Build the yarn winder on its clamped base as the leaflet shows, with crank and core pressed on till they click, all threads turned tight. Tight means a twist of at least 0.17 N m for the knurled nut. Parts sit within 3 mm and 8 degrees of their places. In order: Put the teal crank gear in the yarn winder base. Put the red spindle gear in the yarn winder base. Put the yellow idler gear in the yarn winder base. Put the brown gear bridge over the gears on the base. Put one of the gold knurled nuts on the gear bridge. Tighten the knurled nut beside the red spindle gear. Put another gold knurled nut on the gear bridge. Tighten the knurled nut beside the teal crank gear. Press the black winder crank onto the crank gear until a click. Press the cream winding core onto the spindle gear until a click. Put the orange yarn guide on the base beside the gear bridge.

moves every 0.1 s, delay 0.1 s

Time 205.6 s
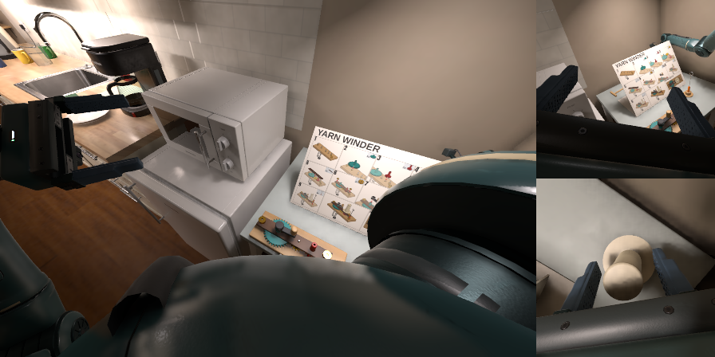C549 R649636358491594533597500526064e606584282 L446539310589506545540538416110e414595243 E472549

R500498499500500500460
R501498499500500500460
hold
hold
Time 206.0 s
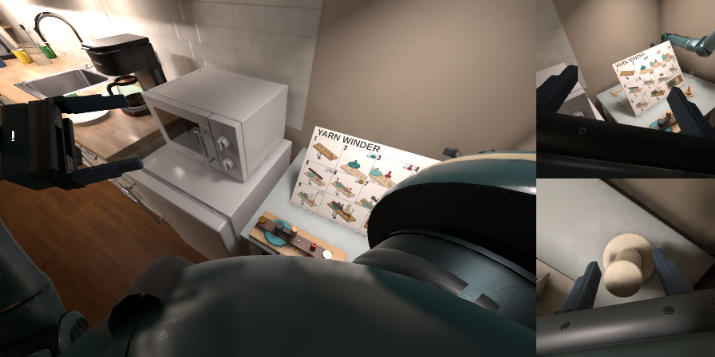C549 R649635358491594533597500526064e606584282 L446539310589506545540538416110e414595243 E472549

R500500500500500500460
R500500500500500500460
R500500500500500500460
hold
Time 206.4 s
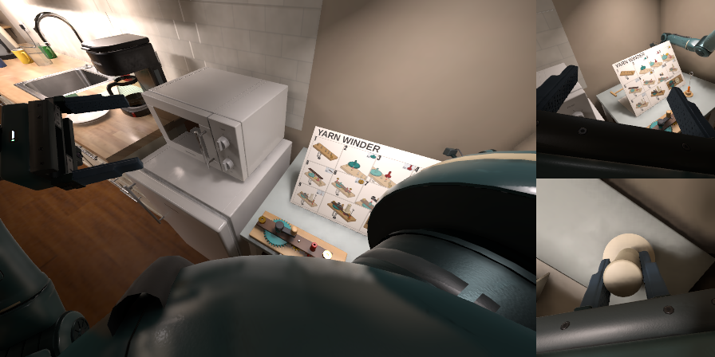C549 R649635358491594533597500526033e606583282 L446539310589506545540538416110e414595243 E472549

hold
R500490500
R500478501
R500466502
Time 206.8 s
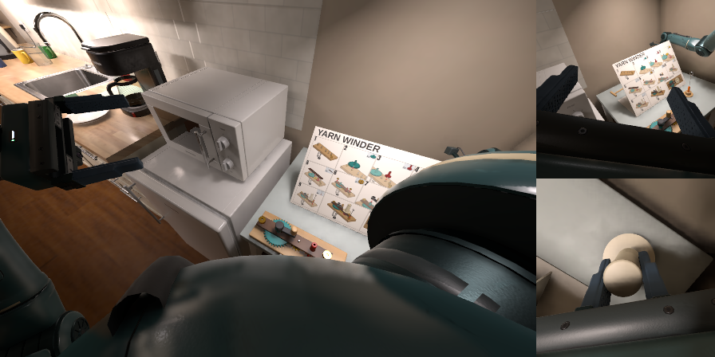C549 R649633358491594533597500526032e607583282 L446539310589506545540538416110e414595243 E472549

R500460502
R500454504
R499451507e511482505
R499449508
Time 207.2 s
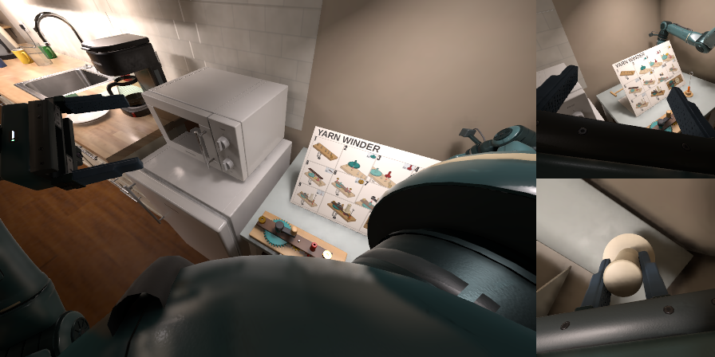C549 R649614359491594533597500526032e609579282 L446539310589506545540538416110e414595243 E472549

R499450508500500500500
R500449507
R500449506501501499500
R499450505
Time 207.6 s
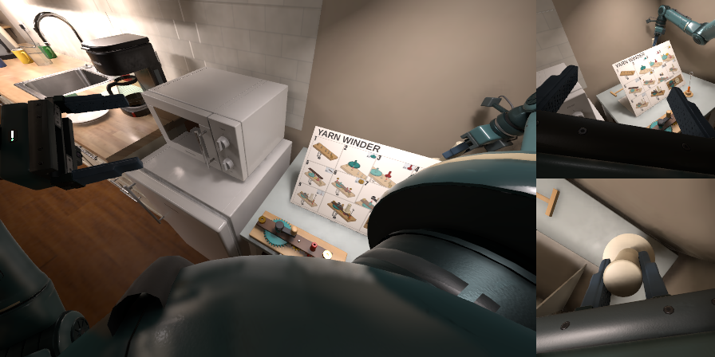C549 R649592362491594533597500526032e614570286 L446539310589506545540538416110e414595243 E472549

R499449503501500498500
R500449501501500497500e507474508
R500449500501500497500
R499451498501500497500
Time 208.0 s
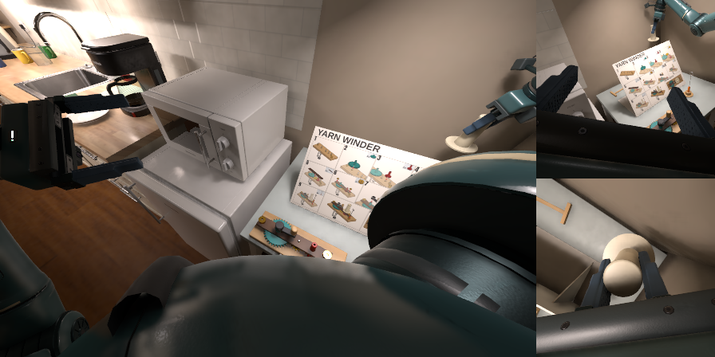C549 R648570363495594534597496526032e616560291 L446539310589506545540538416110e414595243 E472549

R499454497502501496500
R500464497
R500476497501500498500
R500489498
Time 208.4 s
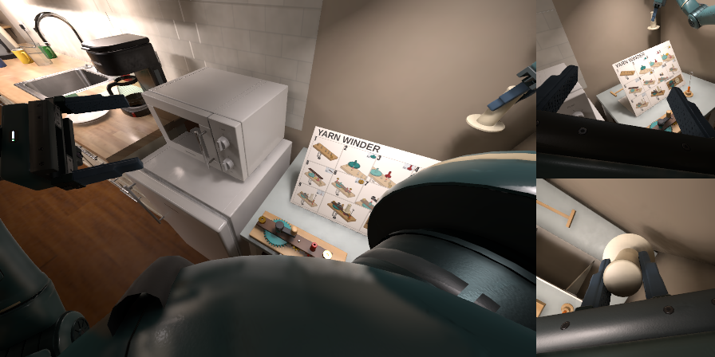C549 R648552362499593537596491525032e617551294 L446539310589506545540538416110e414595243 E472549

R500497500500500499500
hold
hold
hold
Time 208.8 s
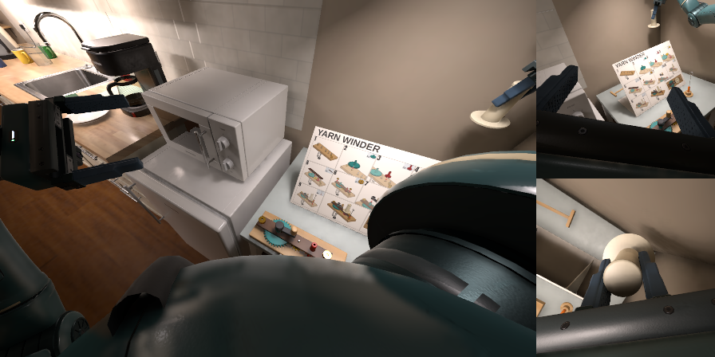C549 R648551362500593537596490525032e617550295 L446539310589506545540538416110e414595243 E472549

B501502499
B502505498
B504509496
B506512494
B508515492
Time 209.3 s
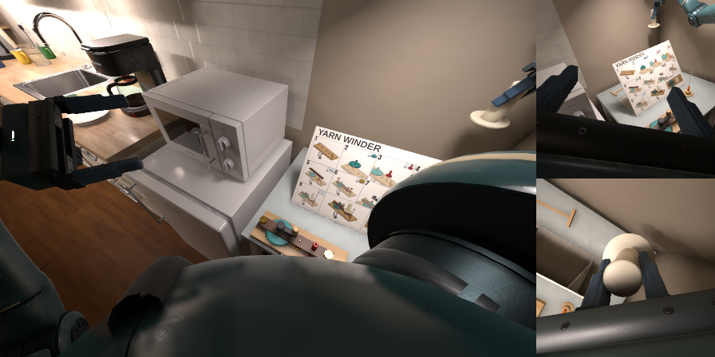C549 R648551362500593537596490525032e617550295 L446539310589506545540538416110e413595243 E472549

B510519491
B511522490
B512525488
B514527487
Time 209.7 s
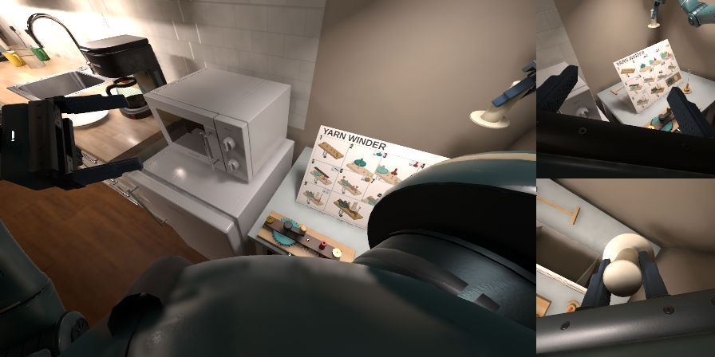C549 R648551362500593537596490525032e617550294 L446539310589506545540538416110e413595243 E472549

B516529486
B517531485
B517534483
B518535482
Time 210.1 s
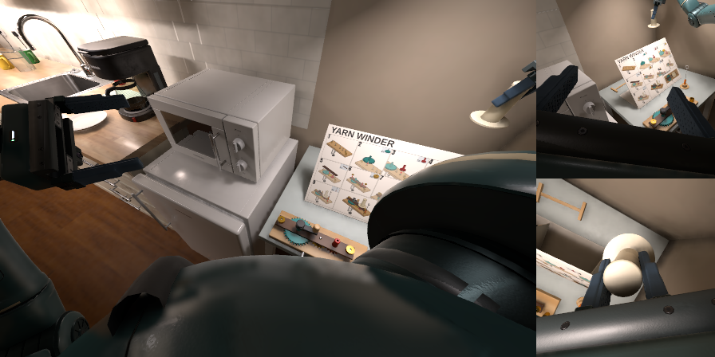C549 R648551362500593537596490525032e617550294 L446539310589506545540538416110e414595243 E472549

B519536482
R500500500 B520537482
B520538482
B520539481
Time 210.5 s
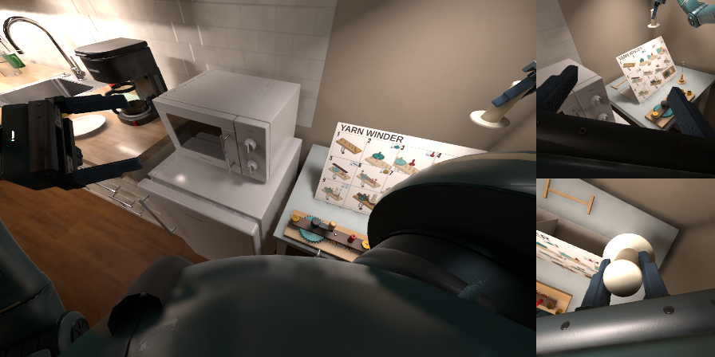C549 R648551362500593537596490525032e617550294 L446539310589506545540538416110e414595243 E472549

B520539481
B520538481
B519538482
B519537482
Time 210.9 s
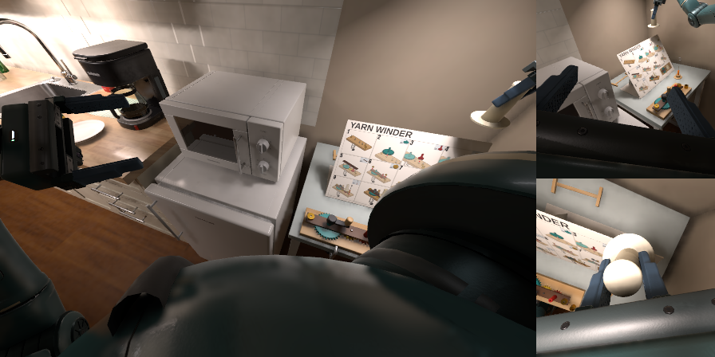C549 R648551362500593537596490525032e618550295 L446539310589506545540538416110e414595243 E472549

B519536482
B518534483
B517532484
B515530486
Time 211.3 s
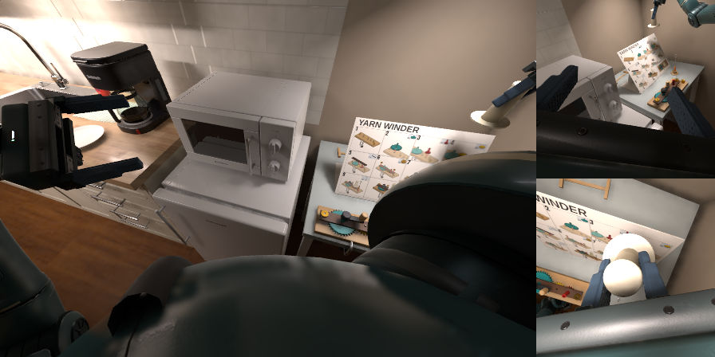C549 R648551362500593537596490525032e618550294 L446539310589506545540538416110e414595243 E472549

B514528487
B513526488
B512523488
B510520490
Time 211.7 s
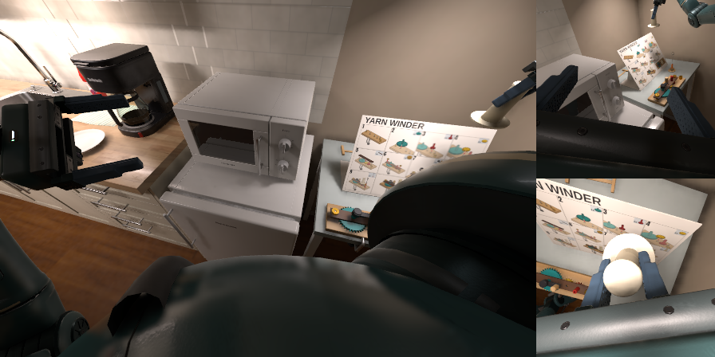C549 R648551362500593537596490525032e617550295 L446539310589506545540538416110e414595243 E472549

B508516492
B507513494
B505510495
B503507497
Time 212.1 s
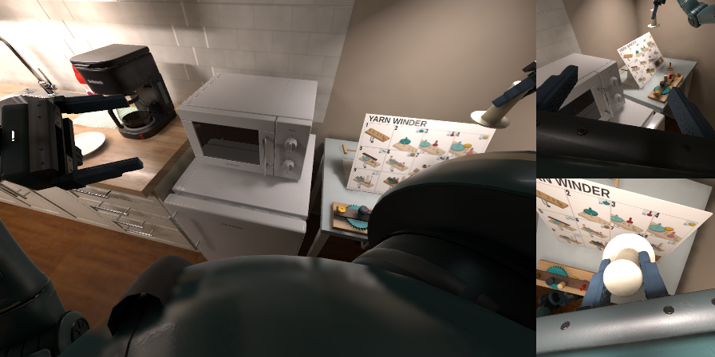C549 R648551362500593537596490525032e618550295 L446539310589506545540538416110e414595243 E472549

hold
hold
hold
hold
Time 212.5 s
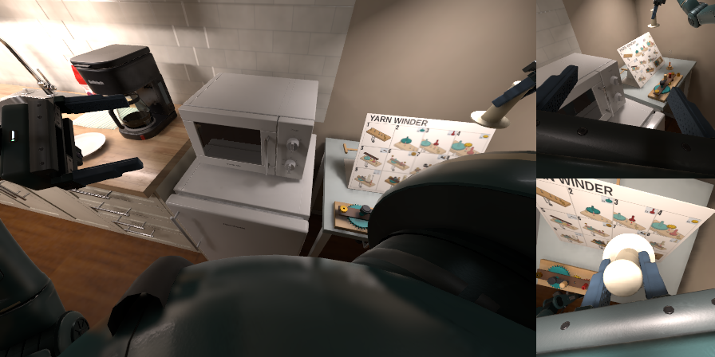C549 R648551362500593537596490525032e617550295 L446539310589506545540538416110e414595243 E472549

hold
R494509495e502510491
R489519489500501501500e503520483
R483531483499501502500e501531476
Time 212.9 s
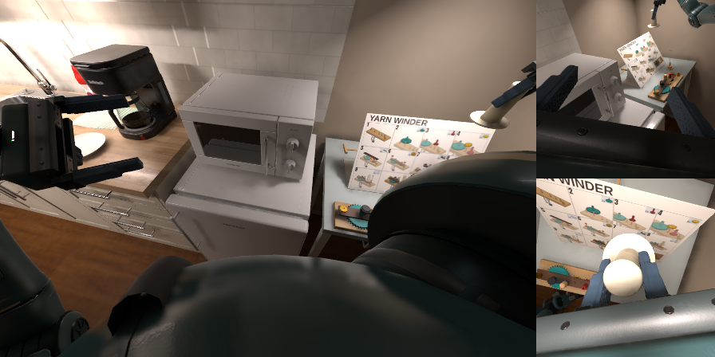C549 R647552361501593537596490525032e618551293 L446539310589506545540538416110e414595243 E472549

R477537479499501502500e498537472
R474541477499501502500e498536464
R474542477499501502500e499528457
R475542476499501503500e498522454
